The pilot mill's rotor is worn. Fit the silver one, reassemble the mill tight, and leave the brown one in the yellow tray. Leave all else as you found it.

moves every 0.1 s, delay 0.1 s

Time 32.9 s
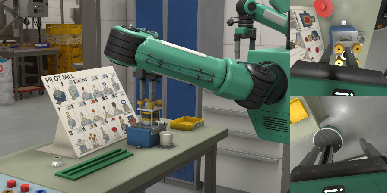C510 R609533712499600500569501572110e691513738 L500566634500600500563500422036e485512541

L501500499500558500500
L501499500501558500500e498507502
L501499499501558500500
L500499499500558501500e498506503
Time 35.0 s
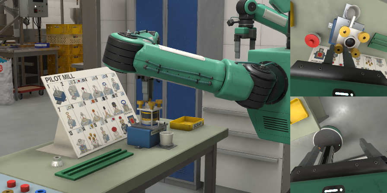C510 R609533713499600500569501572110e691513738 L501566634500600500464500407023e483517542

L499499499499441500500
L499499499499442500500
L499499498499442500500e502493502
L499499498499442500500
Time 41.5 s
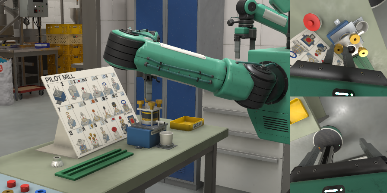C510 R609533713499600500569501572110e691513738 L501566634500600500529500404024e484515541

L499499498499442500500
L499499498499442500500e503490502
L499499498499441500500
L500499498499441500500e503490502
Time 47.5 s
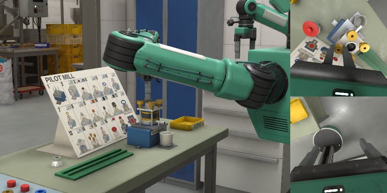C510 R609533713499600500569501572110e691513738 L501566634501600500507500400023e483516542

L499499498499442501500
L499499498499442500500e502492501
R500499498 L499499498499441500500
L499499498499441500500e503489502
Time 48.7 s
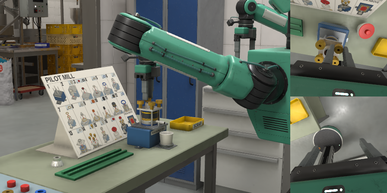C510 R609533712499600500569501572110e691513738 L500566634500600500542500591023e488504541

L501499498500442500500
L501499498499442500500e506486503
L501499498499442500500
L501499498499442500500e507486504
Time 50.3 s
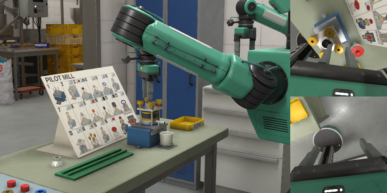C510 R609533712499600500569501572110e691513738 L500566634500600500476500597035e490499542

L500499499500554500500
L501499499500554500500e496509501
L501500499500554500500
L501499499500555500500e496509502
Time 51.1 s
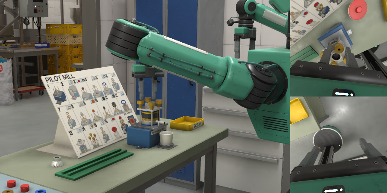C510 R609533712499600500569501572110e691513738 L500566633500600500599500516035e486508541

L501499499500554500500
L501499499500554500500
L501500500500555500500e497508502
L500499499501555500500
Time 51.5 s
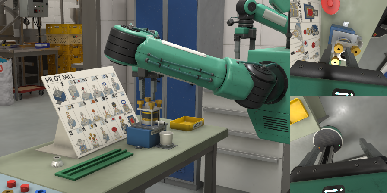C510 R609533712499600500569501572110e691513738 L500566633500600500579500439035e485512541

L500499499501554500500e498506501
L501499499500554500500
L501499499500555501500
L501499500501555500500e498507502
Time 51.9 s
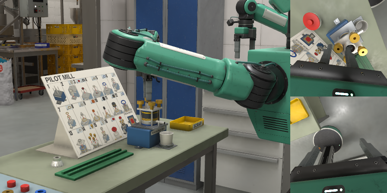C510 R609533712499600500569501572110e691513738 L500566633500600500498500400035e483516542

L501500499501554500500
L500499499500550500500e498505502
L500499499500531500500
L501499499500511500500
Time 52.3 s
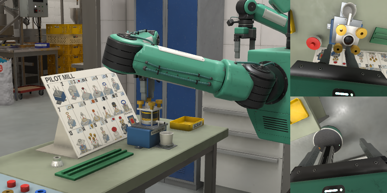C510 R609533712499600500569501572110e691513738 L500566633500600500436500423035e483518542

L501500499
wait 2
L501499499
hold
L502499499
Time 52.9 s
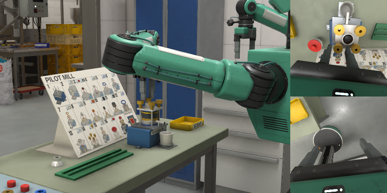C510 R609533712499600500569501572110e691513738 L500566633500600500435500424035e483518542

hold
hold
hold
L500499499500476500464
L500499499500452500500e502494501
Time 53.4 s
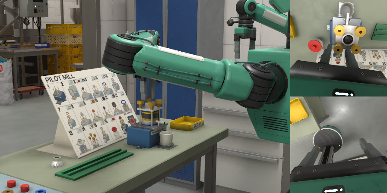C510 R609533712499600500569501572110e691513738 L501566633500600500435500424035e483518542

L501500499500444500500
L500500498500443501500e502493500
L500500498499442500500
L500500498499442500500e502492502
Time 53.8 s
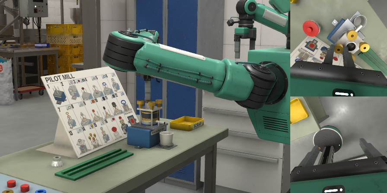C510 R609533713499600500569501572110e691513738 L501566634500600501507501400024e484515541

L500499498499443500500
L500499498499443500500e503490502
L500499498499442500500
L500498498499442500500e503490502
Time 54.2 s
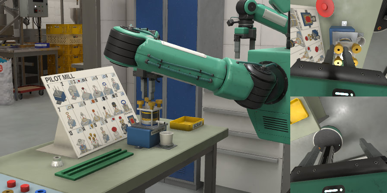C510 R609533713499600500569501572110e691513738 L501566634500600501581501441023e485512541

L500498498499443499500
L501498498499443499500e504488502
L501497498499442499500
L501497498500442500500
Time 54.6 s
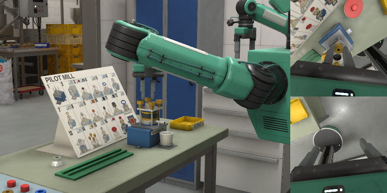C510 R609533713499600500569501572110e691513738 L500566634500600500597500523023e486507541

L501496498500443500500e504490501
L501496498500443500500e505487501
L501496498500442500500e505487502
L501495498500442500500e505488502
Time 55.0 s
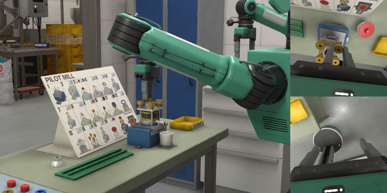C510 R608533713499600500569501572110e691513738 L500566634499600500545500589023e488503541

L501495498500443500500e506487502
L501495498500447499500e506488502
L501495498500467500500
L501495498500488500500
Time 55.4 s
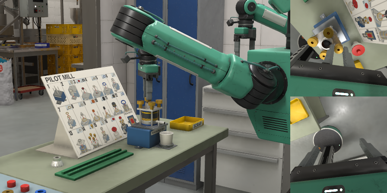C510 R609533713499600500569501572110e691513738 L500565634500600500463500593023e490498541

hold
hold
L500485499
L502473501499503500500
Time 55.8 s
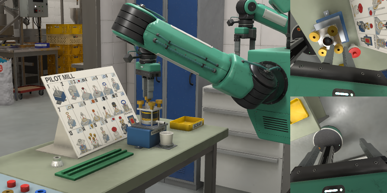C510 R609533712499600500569501572110e691513738 L500564633500600501453499588023e491497541

L509473510500515500500
L517483520500528500500e501492524
L522504528500540500500e497498534
L525522532500547500500e493508540
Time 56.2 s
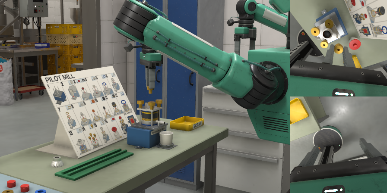C510 R609533712499600500569500572110e691513738 L504555638500600500474500596023e492494546

L525529531501550500500e492514541
L524528529501552500500e493516540
L523527527501552500500e495518539
L522528526501552500500e496520539
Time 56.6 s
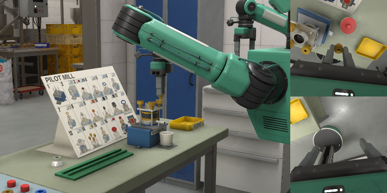C510 R608533713499600500569501572110e691513738 L514566652500600500546501589023e489498563

L520533525501552500500e496523537
L518538522501551500500e497526535
L514542516500546500500e497528529
L510541510500538500500e497527522
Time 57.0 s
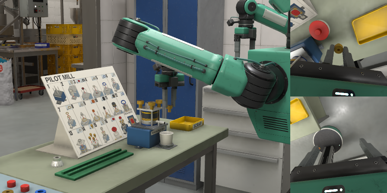C510 R609533713499600500569501572110e691513738 L523581663499600500595501530023e488508579

L505534504501527500500e497523514
L502525501501517500500e497517507
L501513499500509500500e499508504
hold
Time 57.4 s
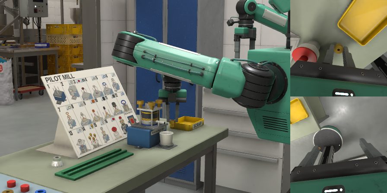C510 R609533713499600500569501572110e691513738 L526596667499600500599501487023e486517586

hold
hold
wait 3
L499499499
hold
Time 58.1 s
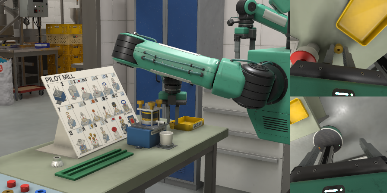C510 R609533713499600500569501572110e691513738 L526597667499600500599500484023e487518586

hold
hold
L500507499
L500513499
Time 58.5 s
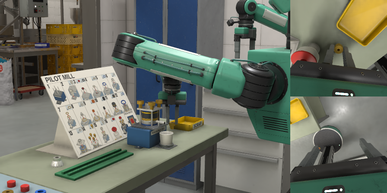C510 R609533713499600500569501572110e691513738 L526598667499600500599501484023e487518586

L500510499
hold
hold
L499501498500500500512
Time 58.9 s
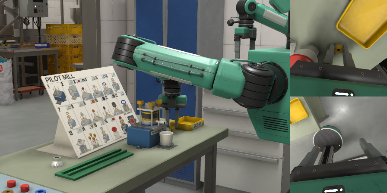C510 R609533712499600500569501572110e691513738 L526601667499600500599501484023e486520587

hold
L500501499
hold
L501492499500501500500
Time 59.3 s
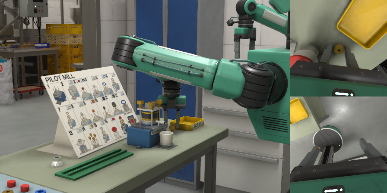C510 R609533713499600500569501572110e691513738 L525602667500600500599500484035e486520587

L500479498500505500500
L499466497501513500500
L498457495501525500500e501484488
L496453490500536500500e500484484
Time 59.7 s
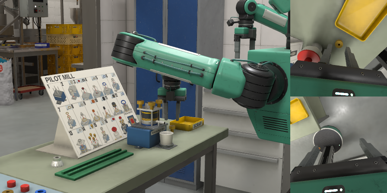C510 R609533713499600500569501572110e691513738 L525591666500600500595500470035e486517584

L493453483500543500500e498488478
L490458476500547500500e496493472
L488465471500550500500e495498469
L487472468500551500500e494503467
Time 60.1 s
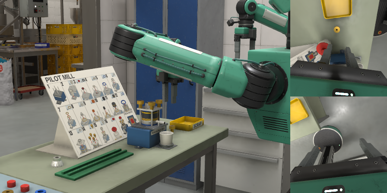C510 R609533713499600500569501572110e691513738 L522572658500600500557500418035e485511574

L486476466500550500500e495504465
L485480464500550500500e496507464
L484482463500550500500e496511463
L484483461500550501500e498511463
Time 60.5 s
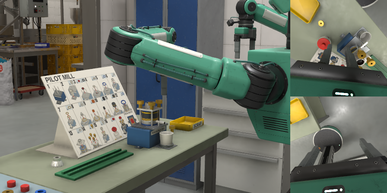C510 R609533712499600500569501572110e691513738 L515562644500600500484500401035e483513558

L484482460500551501500e500510462
L483483459500550500500e502512460
L482488457499547500500e504513459
L485501462499541500500
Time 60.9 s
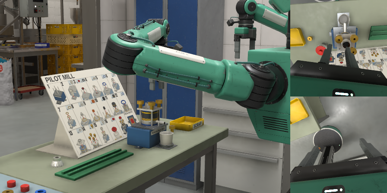C510 R609533712499600500569501572110e691513738 L508555626500600501421500439035e483518540

L490520474500533500500
L495530487500522500500
L499527495
L501516499500502500500
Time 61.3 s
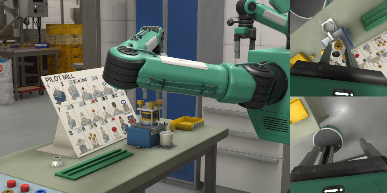C510 R608533712499600500569501572110e691513738 L504564616500600500403500477035e484526527

L502506500
hold
hold
hold
hold
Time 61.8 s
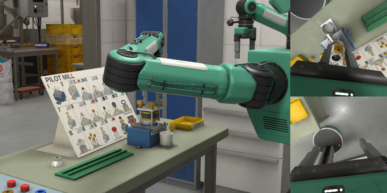C510 R609533712499600500569501572110e691513738 L504567616500600500403500477035e484528526

hold
L501499500
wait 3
L501500499500477500464e501495501
L501500499500453500500
L501499499500444500500
